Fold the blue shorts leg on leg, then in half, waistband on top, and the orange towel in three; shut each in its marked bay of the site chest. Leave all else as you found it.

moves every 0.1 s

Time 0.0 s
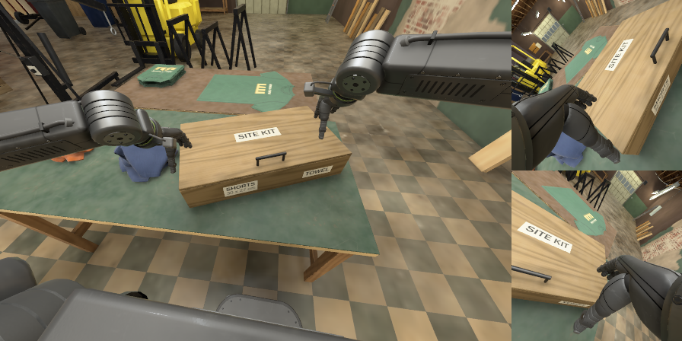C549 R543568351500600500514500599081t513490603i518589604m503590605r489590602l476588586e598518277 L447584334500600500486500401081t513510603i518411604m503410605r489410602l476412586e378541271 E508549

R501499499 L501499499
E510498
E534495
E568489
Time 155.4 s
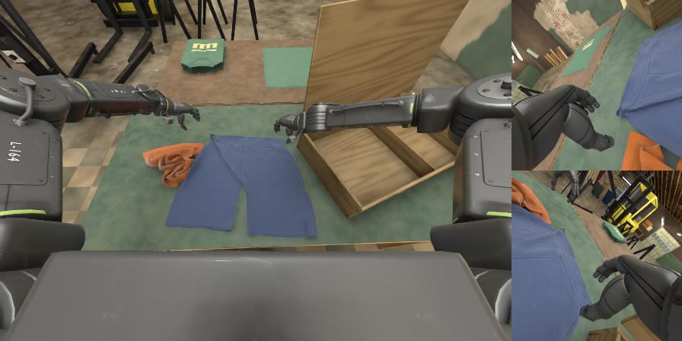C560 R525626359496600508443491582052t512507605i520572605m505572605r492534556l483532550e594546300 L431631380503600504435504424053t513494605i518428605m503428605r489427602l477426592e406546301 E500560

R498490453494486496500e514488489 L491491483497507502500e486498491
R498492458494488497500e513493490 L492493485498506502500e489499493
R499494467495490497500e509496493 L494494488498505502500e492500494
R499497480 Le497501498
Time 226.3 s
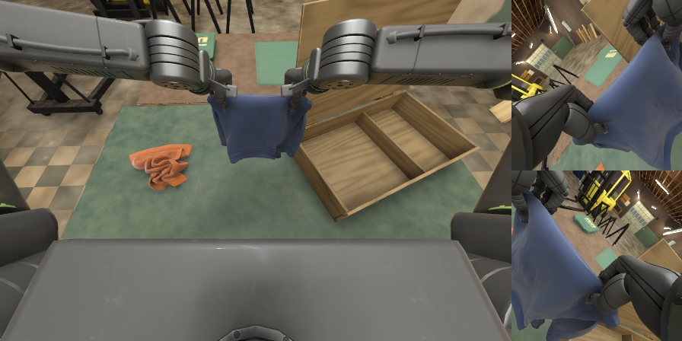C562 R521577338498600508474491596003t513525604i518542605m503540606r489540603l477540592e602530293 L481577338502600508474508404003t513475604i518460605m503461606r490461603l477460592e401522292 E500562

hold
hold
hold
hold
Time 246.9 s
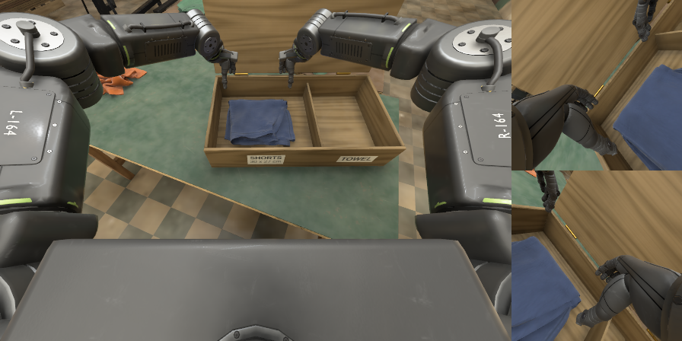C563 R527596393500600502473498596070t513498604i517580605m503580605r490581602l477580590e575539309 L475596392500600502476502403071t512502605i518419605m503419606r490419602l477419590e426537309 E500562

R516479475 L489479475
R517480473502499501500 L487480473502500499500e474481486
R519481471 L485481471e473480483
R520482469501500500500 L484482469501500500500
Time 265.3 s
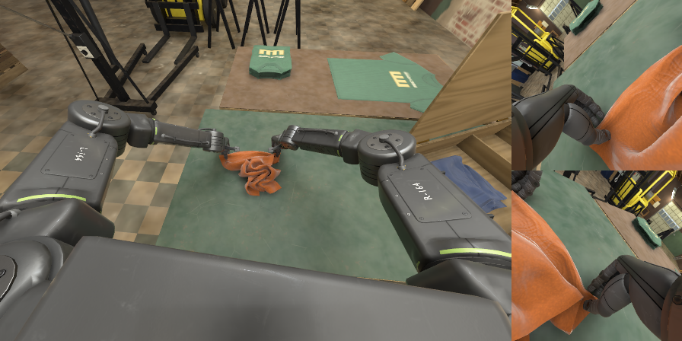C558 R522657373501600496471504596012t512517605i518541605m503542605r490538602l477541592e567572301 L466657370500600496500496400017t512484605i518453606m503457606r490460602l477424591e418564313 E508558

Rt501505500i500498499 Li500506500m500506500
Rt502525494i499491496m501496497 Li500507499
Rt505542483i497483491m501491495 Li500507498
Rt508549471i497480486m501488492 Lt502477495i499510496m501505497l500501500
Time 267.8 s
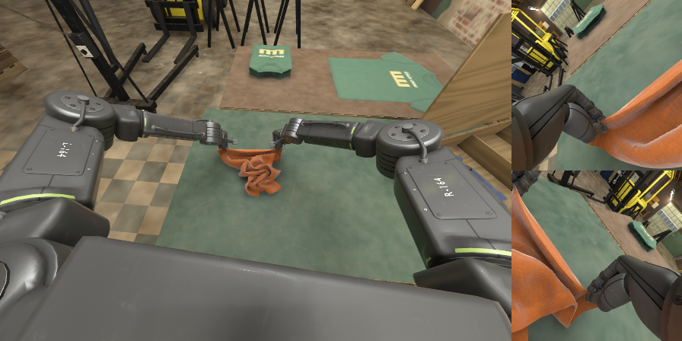C558 R523647371501600497471503596000t513527604i518540605m504539605r490538602l477539592e573565300 L465647370500600497500497400000t512474603i518462604m503462605r490462602l477432592e415558311 E508558

R501480497 L499480501
R501483497 L499482501
R502487497 L499487500
R501492498 L500492500
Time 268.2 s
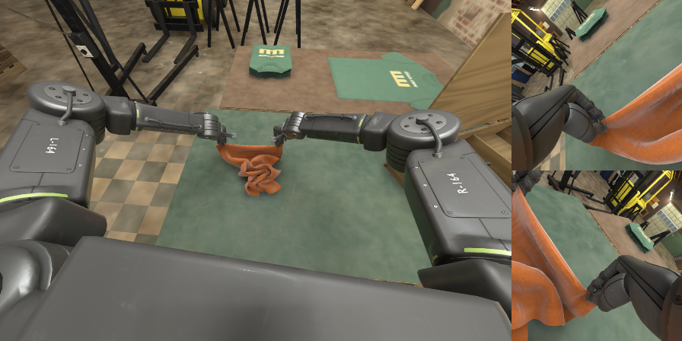C558 R523640371501600497471503596000t513528604i518540605m504539605r490538602l477539592e575560301 L465640371500600497500497400000t512473603i518462604m503462605r490462602l477432592e413554311 E508558

hold
hold
hold
hold
R501493496501501500500 L500492497501501500500
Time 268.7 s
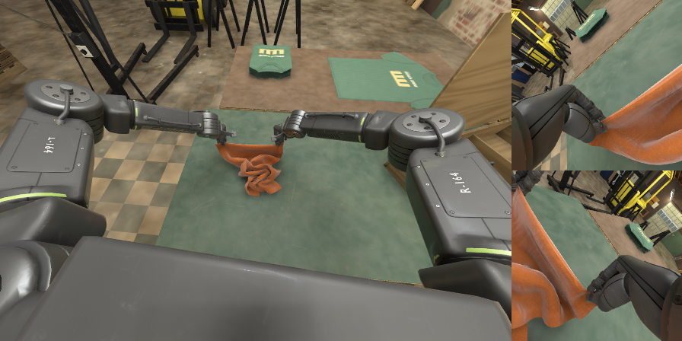C558 R523640371501600497471503596000t513528604i518540605m504539605r490538602l477539592e575560301 L465640371500600497500497400000t512473603i518462604m503462605r490462602l477432592e413553311 E508558

R501484494 L500484496501502500500
R502473491503502500500 L501473495502503500500
R502465488503503501500 L502466494503504500500
R503461487504504501500e517476495 L503461494504504500500e490479494
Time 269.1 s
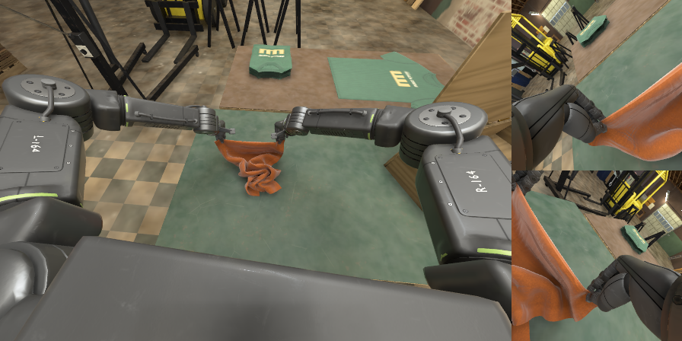C558 R523632368500600499473501596000t513528604i518540605m503539605r490538602l477539592e580555300 L465632370500600499497499400000t512473603i518462604m503462605r490462602l477432592e410550309 E508558

R504459488504504501500 L504459494504505500500e491478494
R505459489504504501500 L504459494504504500500e491478493
R505460489503504501500 L505459494504505500500e492480493
R505460490503504501500 L505459495504505500500
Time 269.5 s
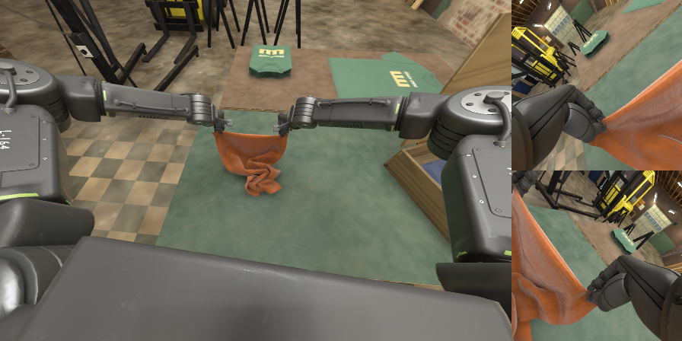C558 R524618365499600504478496597000t513528604i518540605m503539605r490538602l477539592e586547297 L466618369501600504492504400000t512473603i518462604m503462605r490462602l477432592e406542306 E508558

R506460492504504501500 L506459496504505500500
R506460494504503501500 L506460497504504499500
R507460496504503500500 L507460497504504499500
R509459497504503500500 L508460497504504499500e497483494
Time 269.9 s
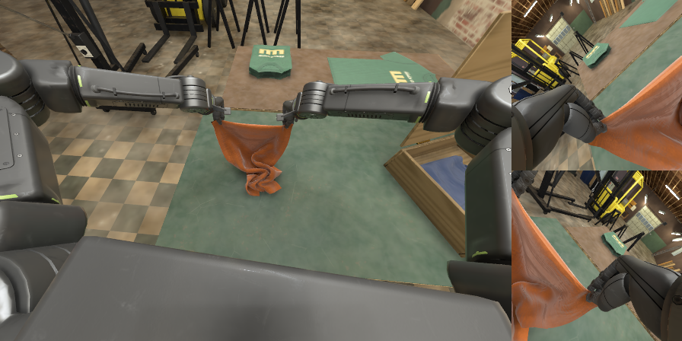C558 R526604364498600509482491598000t513528604i518540605m503539605r490538602l477539592e591540294 L468604368502600509487509401000t512473603i518462604m503462605r490462602l477432592e403536304 E508558

R510460496505503500500 L509460497505503499500e499483495
R511460496505502501500i495473483 L510460498505503499500e501483496
R512460497505502501500 L512460498505503499500
R513460497505502501500e511481487 L513460499505503499500
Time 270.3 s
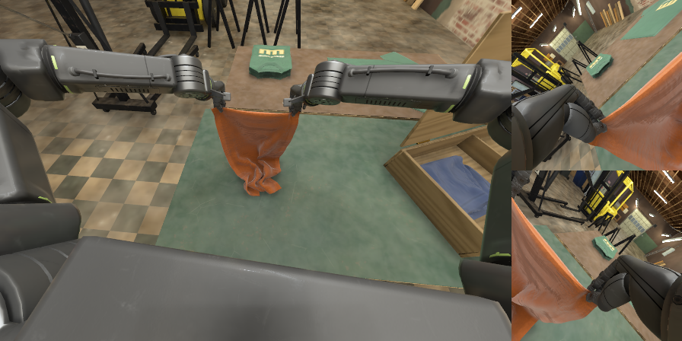C558 R530590363498599515486485598000t513528604i518540605m503539605r490538602l477539592e595534290 L472590368503599514483515403000t512473603i518462604m503462605r490462602l477432592e402530302 E508558

R514461497505502500500e510481487 L513460499505503499500
R514461497505502500500e510481486 L514460499505503499500
R515460497505502500500 L514460499505504499500
R514460496505503501500 L514460500505504499500
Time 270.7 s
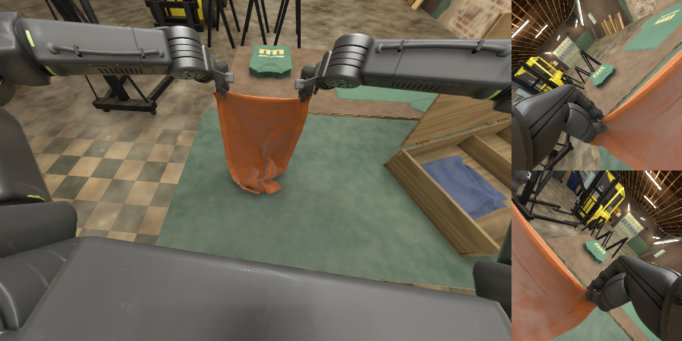C558 R534576363498598521488479597000t513528604i518540605m503539606r490538602l477539592e599527285 L477576368505598520479521404000t512473603i518462604m503462605r490462602l477432592e404525300 E508558

R514460497505503501500 L513461500505503499500
R513461497505503501500 L513461501506503499500e507485498
R513461497505502501500 L512460501506503499500e508484498
R511460497505502500500 L511460501505503499500e507484497
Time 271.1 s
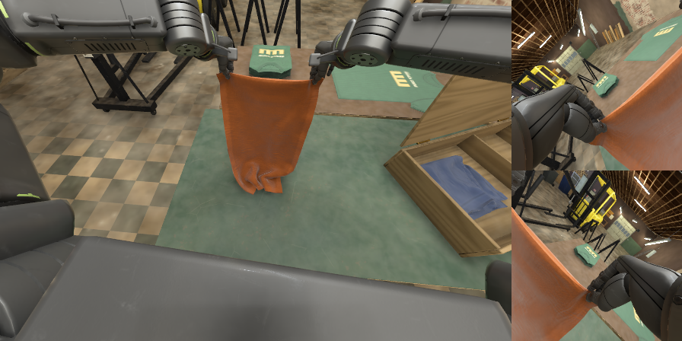C558 R539563362497596527492472596000t513528604i518540605m503539606r490538602l477539592e602523280 L481563369507596526476527407000t512473603i518462604m503462605r490462602l477432592e405520299 E508558

R511460498505502500500 L511460501505503499500
R510460499506502500500 L509460502506502498500
R509460500506501500500e502488491 L509460503506502498500
R509461502506501500500e500488492 L508460504506501498500
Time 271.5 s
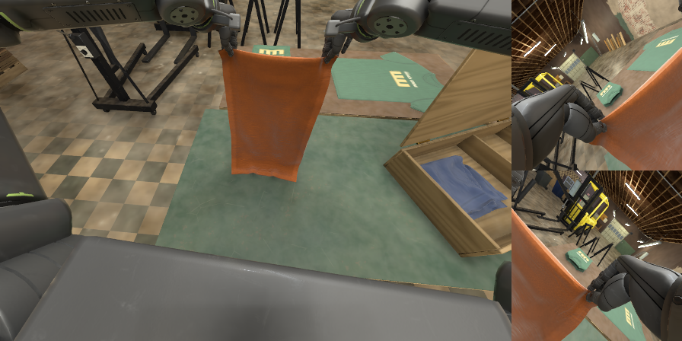C558 R543549362498594534494466594000t513528604i518540605m503539606r490538602l477539592e604519276 L485549370510594532474533409000t512473603i518462604m503462605r490462602l477432592e407516299 E508558

R509460503506501500500e499488493 L508461505506501498500
R509460505506501501500e498490495 L508460506506501498500
R508460506506501501500 L508460506506501498500
R508461507506501500500 L508460507506501498500
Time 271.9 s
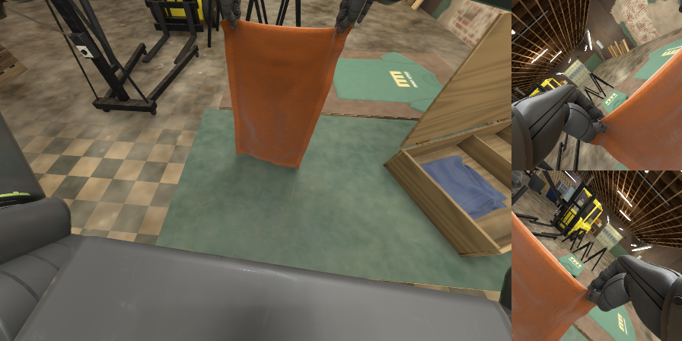C558 R546535365498592540495460591000t513528604i518540605m503539606r490538602l477539592e603515274 L488535373512592538473540412000t512473603i518462604m503462605r490462602l477432592e410511298 E508558

R508461508507501500500 L507461508506501498500
R508460509507501500500 L507461509506501498500e513489500
R507461509506501500500 L506462509506501498500e513489499
R505467507505501500500 L505467507506501499500
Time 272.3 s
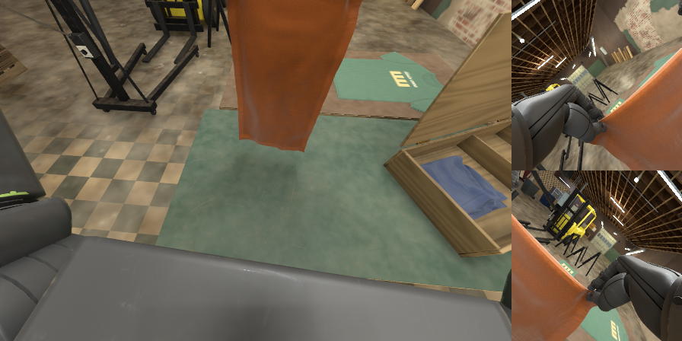C558 R548521368498588547496453588000t513528604i518541605m503539606r490538602l477539592e601512274 L491521377514589544473546415000t512473603i518462604m503462605r490462602l477432592e414508298 E508558

R504474505504501500500 L503474505
R502485503 L502484503503500499500
R501492501502500500500
hold
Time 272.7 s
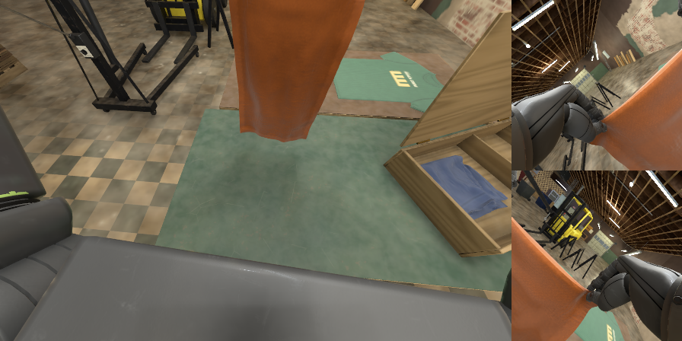C558 R549514370498587550497450587000t513529604i518541605m503539606r490538602l477539592e600510274 L492514379515587547474550417000t512472603i518462604m503462605r490462602l477432592e417506298 E508558

hold
hold
hold
hold
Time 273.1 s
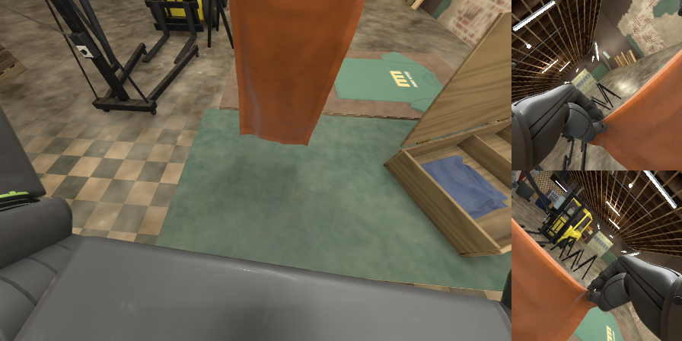C558 R549514370498586550497450586000t513529604i518541605m503539606r490538602l477539592e600510274 L492514379516587547474550417000t512472603i518462604m503462605r490462602l477432592e417506298 E508558

R500500499 L499500498
R500501500 L498500498
hold
hold
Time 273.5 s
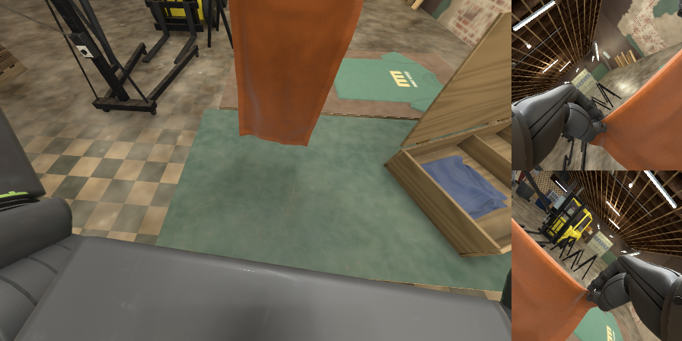C558 R549515371498586550497450586000t513529604i518541605m503539606r490538602l477539592e600510274 L491515379516587547474550417000t512472603i518462604m503462605r490462602l477432592e416506298 E508558

hold
R500499498
hold
hold
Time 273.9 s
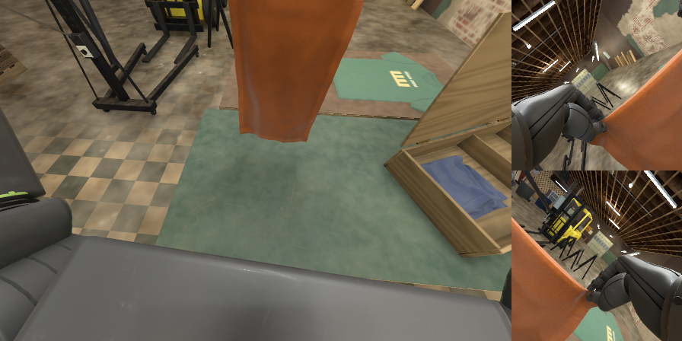C558 R549515371498586550497450586000t513529604i518541605m503539606r490538602l477539592e600510274 L491515379516587547474550417000t512472603i518462604m503462605r490462602l477432592e416506298 E508558

hold
hold
hold
hold
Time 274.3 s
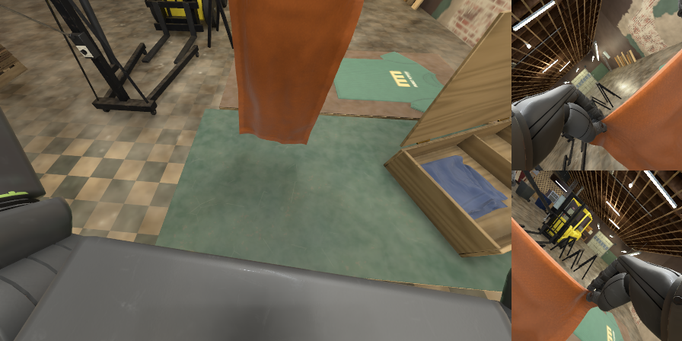C558 R549515371498586550497450586000t513529604i518541605m503539606r490538602l477539592e600510274 L491515379516587547474550417000t512472603i518462604m503462605r490462602l477432592e416506298 E508558

hold
hold
hold
hold
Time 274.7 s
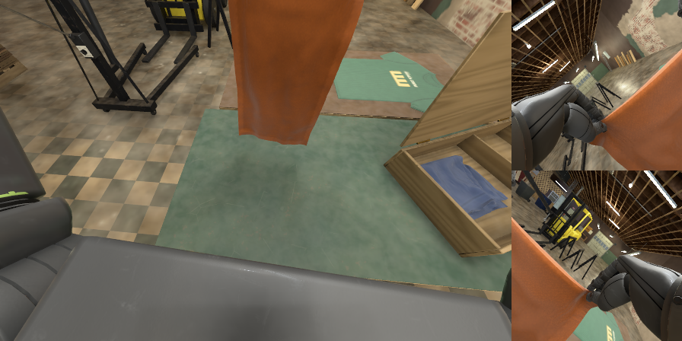C558 R549515371498586550497450586000t513529604i518541605m503539606r490538602l477539592e600510274 L491515379516587547474550417000t512472603i518462604m503462605r490462602l477432592e416506298 E508558

hold
hold
hold
hold
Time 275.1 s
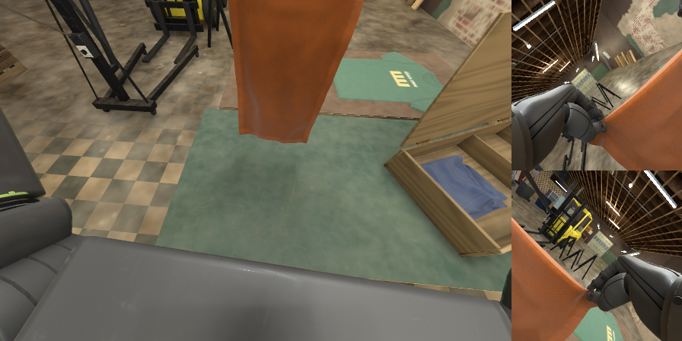C558 R549515371498586550497450586000t513529604i518541605m503539606r490538602l477539592e600510274 L491515379516587547474550417000t512472603i518462604m503462605r490462602l477432592e416506298 E508558

hold
hold
hold
hold
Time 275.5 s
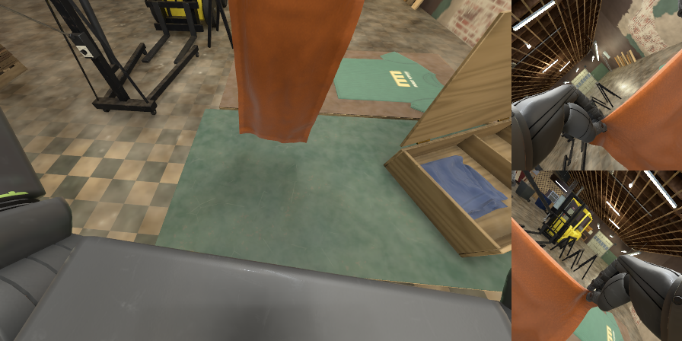C558 R549515371498586550497450586000t513529604i518541605m503539606r490538602l477539592e600510274 L491515379516587547474550417000t512472603i518462604m503462605r490462602l477432592e416506298 E508558

hold
hold
hold
hold
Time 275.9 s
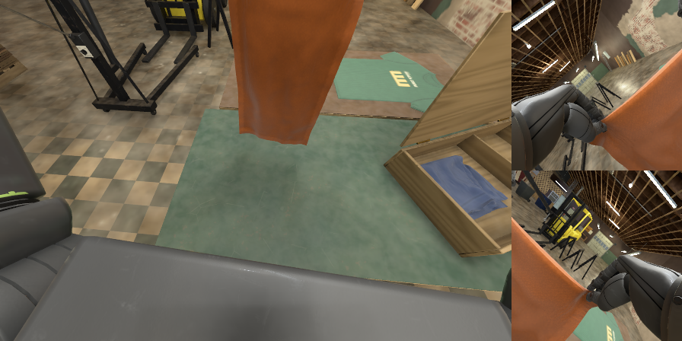C558 R549515371498586550497450586000t513529604i518541605m503539606r490538602l477539592e600510274 L491515379516587547474550417000t512472603i518462604m503462605r490462602l477432592e416506298 E508558

hold
hold
hold
hold
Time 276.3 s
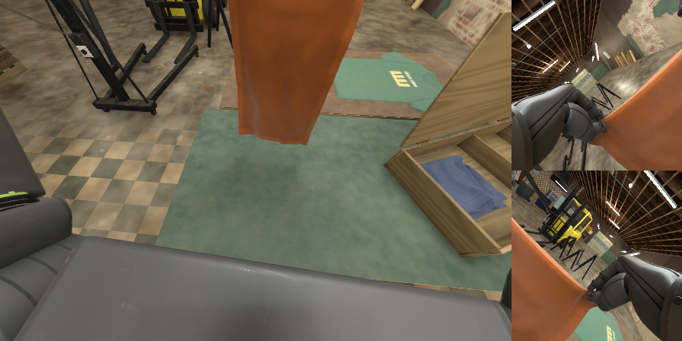C558 R549515371498586550497450586000t513529604i518541605m503539606r490538602l477539592e600510274 L491515379516587547474550417000t512472603i518462604m503462605r490462602l477432592e416506298 E508558

hold
hold
hold
hold
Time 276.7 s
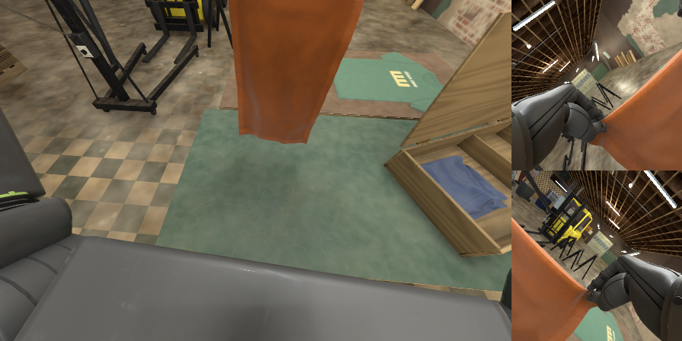C558 R549515371498586550497450586000t513529604i518541605m503539606r490538602l477539592e600510274 L491515379516587547474550417000t512472603i518462604m503462605r490462602l477432592e416506298 E508558

hold
hold
hold
hold
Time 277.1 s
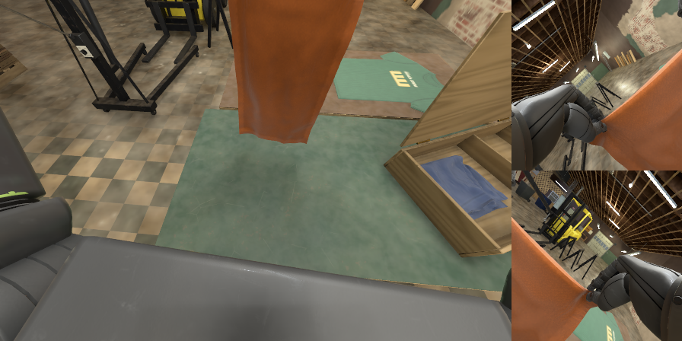C558 R549515371498586550497450586000t513529604i518541605m503539606r490538602l477539592e600510274 L491515379516587547474550417000t512472603i518462604m503462605r490462602l477432592e416506298 E508558

hold
hold
hold
hold
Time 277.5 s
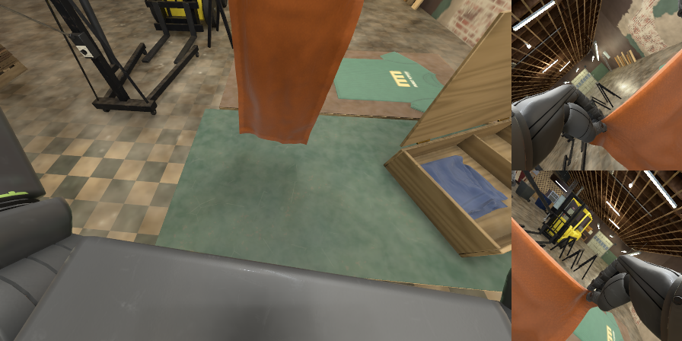C558 R549515371498586550497450586000t513529604i518541605m503539606r490538602l477539592e600510274 L491515379516587547474550417000t512472603i518462604m503462605r490462602l477432592e416506298 E508558

hold
hold
hold
hold
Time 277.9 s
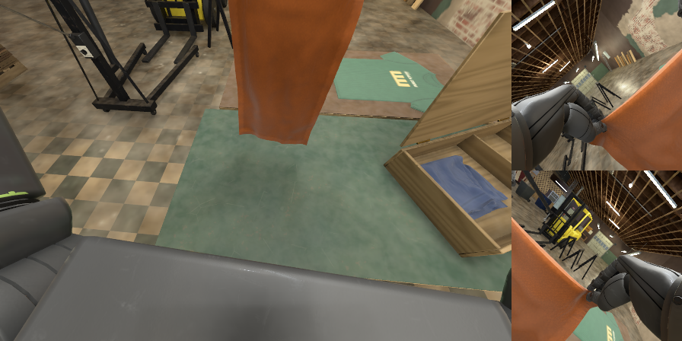C558 R549515371498586550497450586000t513529604i518541605m503539606r490538602l477539592e600510274 L491515379516587547474550417000t512472603i518462604m503462605r490462602l477432592e416506298 E508558

hold
hold
hold
hold
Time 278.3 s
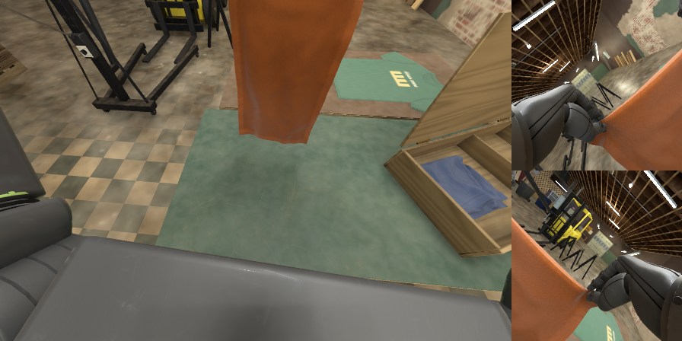C558 R549515371498586550497450586000t513529604i518541605m503539606r490538602l477539592e600510274 L491515379516587547474550417000t512472603i518462604m503462605r490462602l477432592e416506298 E508558

R501499505 L500499505
R502500512e493499507 L501500512
R503502521 L503502521
R504505528 L504506528
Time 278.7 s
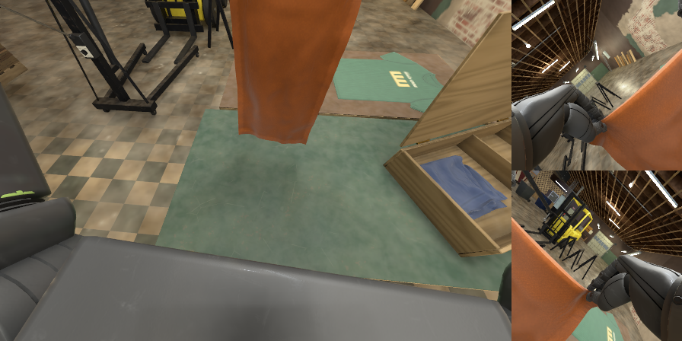C558 R550515376498587550497450587000t513529604i518541605m503539606r490538602l477539592e598510276 L492515384516587547474550417000t512472603i518462604m503462605r490462602l477432592e418507300 E508558

R505508531 L504508531
R505510530 L504510530
R505511528 L504511528
R504513526 L504512525e520509513
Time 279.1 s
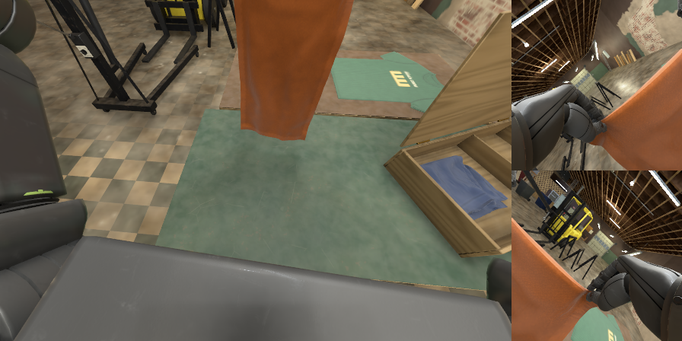C558 R552519386498587550497450587000t513529604i518541605m503539606r490538602l477539592e593513282 L493519394516587547474549417000t512472603i518461604m503462605r490462602l477432592e425510304 E508558

R504516525 L503515525e519510512
R503518524 L503519524
R504522523 L503523523
R503526520e490513513 L503526521
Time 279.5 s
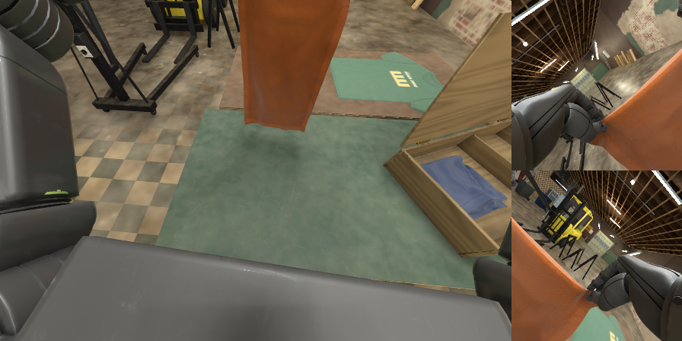C558 R553526395498587550497450587000t513529604i518541605m503539606r490538602l477539592e589517287 L495526403516587547474550417000t512472603i518461604m503462605r490462602l477432592e430514308 E508558

R502527513500500500500 L502526513500500500500
R501526504499500500500 L500525504499500501500
R499523491498500500500 L498524491498500501500
R498522480497500500500 L497522480498500501500
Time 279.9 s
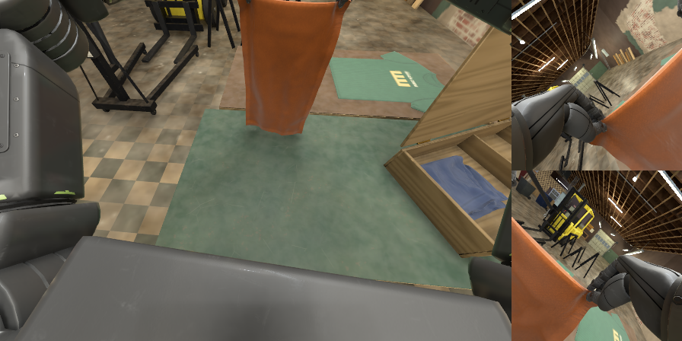C558 R553535396498587548497452587000t513529604i518541605m503539606r490538602l477539592e589521289 L495535405515588546473548416000t512472603i518461604m503462605r490462602l477432592e431518310 E508558

R496520472497500500500 L496520472497500501500
R496518469496500500500 L495518469496500501500e481498493
R496516469495500500500e515499488 L495516469495500501500e483497492
R496514469495500500500e513497488 L496515469495500502500e484497492
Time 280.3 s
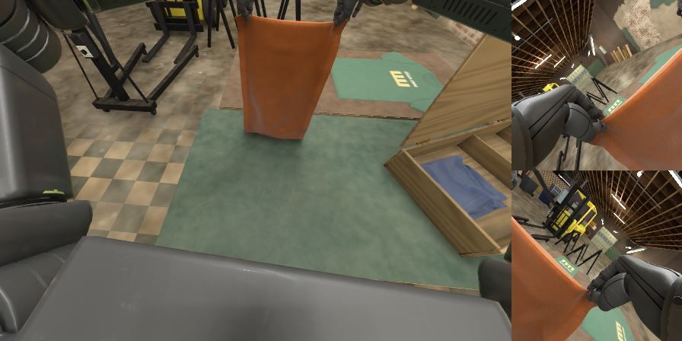C558 R552542387498590545497455589000t513529604i518541605m503539606r490538602l477539592e596521285 L494542395514590542473544415000t512472603i518462604m503462605r490462602l477432592e423517308 E508558

R496513469494500499500 L496513469495500502500e485498493
R496511468494500499500 L495511468495500502500e486497493
R496510467494500500500 L495510467494501502500
R495509466494500500500 L494509466494500502500
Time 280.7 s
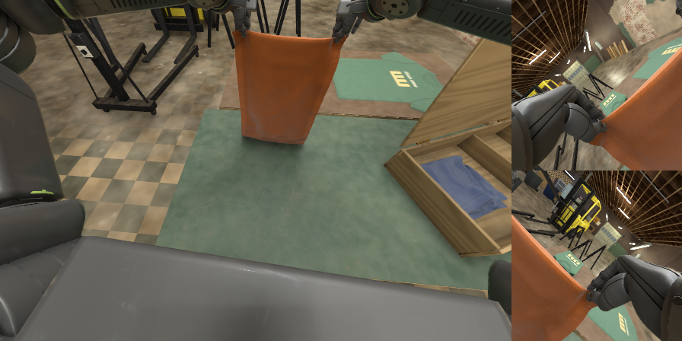C558 R550546376499592539497461592000t513529604i518541605m503539606r490538602l477539592e601520280 L492546384512592537472539412000t512472603i518462604m503462605r490462602l477432592e418516305 E508558

R495508466494500500500 L495509466494500502500
R495509466494500500500 L495509466494500502500
R496509467494500500500 L495510467494500502500
R496510468494500500500 L495510468495500502500e489497492
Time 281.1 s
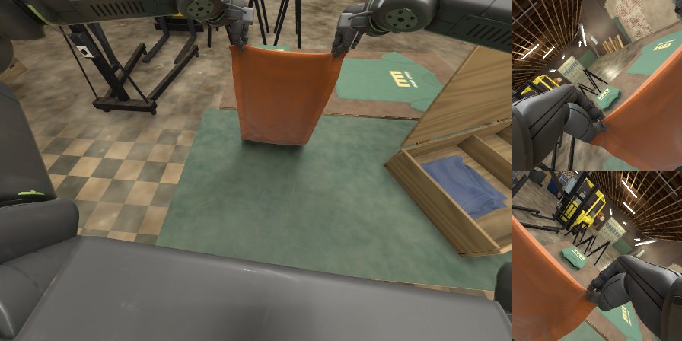C558 R549550365498594533497467594000t513529604i518541605m503539606r490538602l477539592e605520276 L491550373510595531471532410000t512472603i518462604m503462605r490462602l477432592e413516302 E508558

R496511469494500499500 L495510469495500502500e490497492
R496512470494500499500 L496512470494500502500e492497493
R496514471494500499500 L496513472494500502500
R496515473494500500500 L496516473494500502500
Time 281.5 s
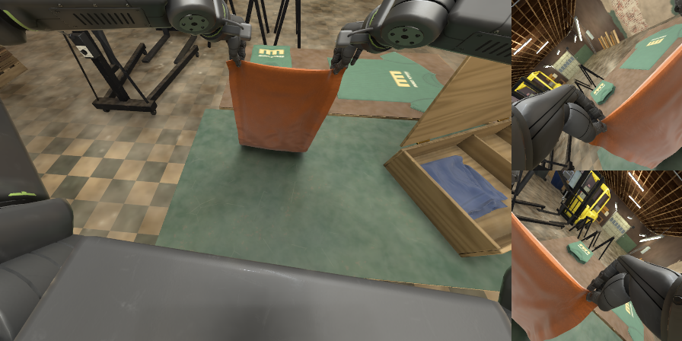C558 R547555355499596527497473596000t513529604i518541605m503539606r490538602l477539592e608521273 L489554363508596525471526408000t512472603i518462604m503462605r490462602l477432592e409515300 E508558

R496518475494500500500e505501495 L496518475494501502500
R497521477494500500500e504502496 L496521476494500502500
R497523478494500500500 L497523477494500502500
R497525478494499500500 L497525478495500502500
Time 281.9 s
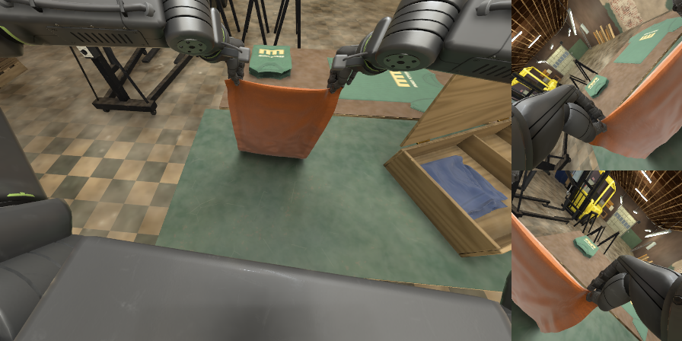C558 R546562347499598520497480598000t513529604i518541605m503539606r490538602l477539592e610521271 L488562355506598519470520407000t512472603i518462604m503462605r490462602l477432592e407516299 E508558

R497526479494499499500 L497526479495500502500
R498527479494500499500 L497527480495500502500
R498527480494500500500 L497527480494500502500
R497527481494500500500 L497527481494500502500e499506503
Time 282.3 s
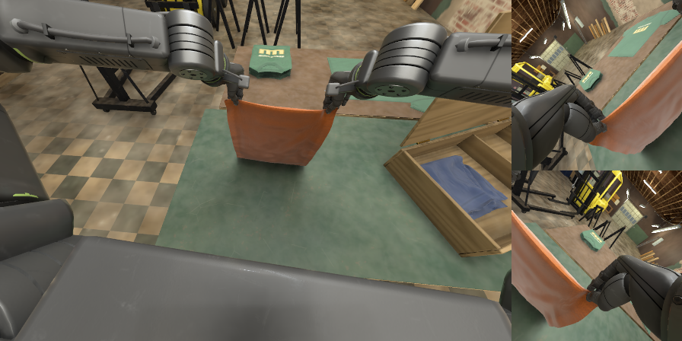C558 R545572340499599513497486599000t513529604i518541605m503539606r490538602l477539592e611525271 L487572348504599512470513406000t512472603i518462604m503462605r490462602l477432592e406519299 E508558

R497527481494500500500 L497527481495500502500e499506503
R497526481494500500500 L497527482495500501500e500506503
R498527482494500500500 L497527482495500501500
R498527483495500500500e500507503 L497527483495500502500
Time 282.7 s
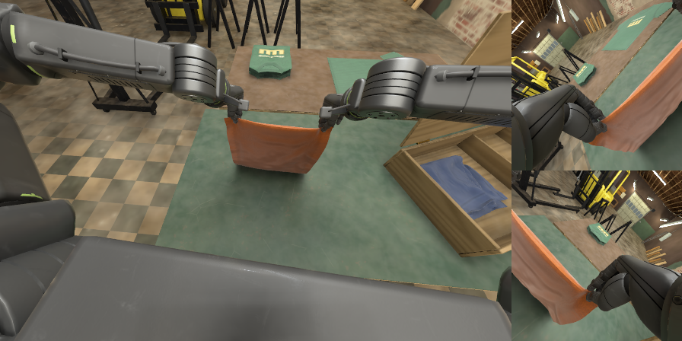C558 R544582334499600507497493600000t513529604i518541605m503539606r490538602l477539592e612528272 L486582342503600507470507405000t512472603i518462604m503462605r490462602l477432592e405522300 E508558

R498528483495500499500 L497528483495500502500
R498528484495500499500 L498528483495501502500
R498528484495500499500 L498528484494501502500
R498528485495500500500 L498528485495500502500
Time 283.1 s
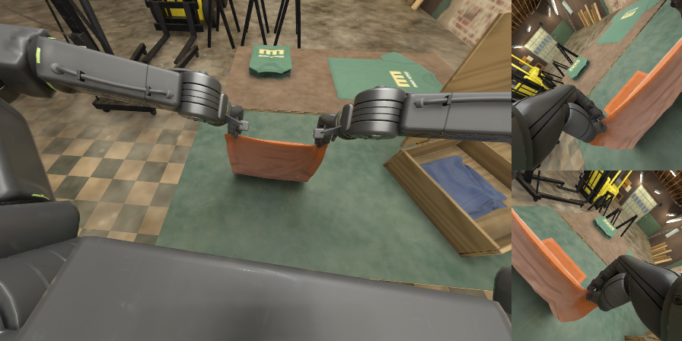C558 R543592328500600501497499600000t513529604i518541605m503539606r490538602l477539592e612531273 L486592336500600500469500405000t512472603i518462604m503462605r490462602l477432592e406525302 E508558

R498524487495500500500 L498524488496500501500
R498519490 L498519490497500501500
R499511494498499500500 L499511494
hold
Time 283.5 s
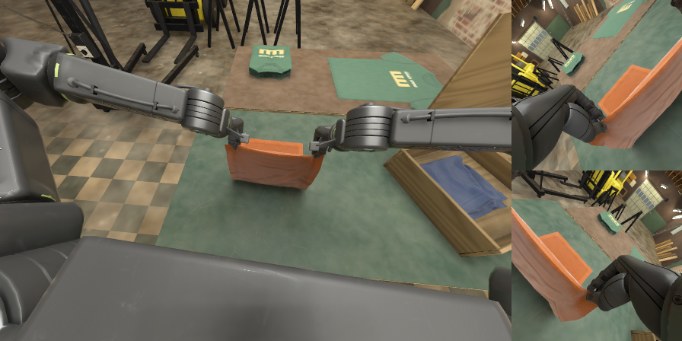C558 R543598325500600497496503600000t513529604i518541605m503539606r490538602l477539592e612534274 L485598333499600497469497405000t512472603i518462604m503462605r490462602l477432592e406529304 E508558

hold
L499499499
hold
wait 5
R499503496499500500500 L499503496499500500500
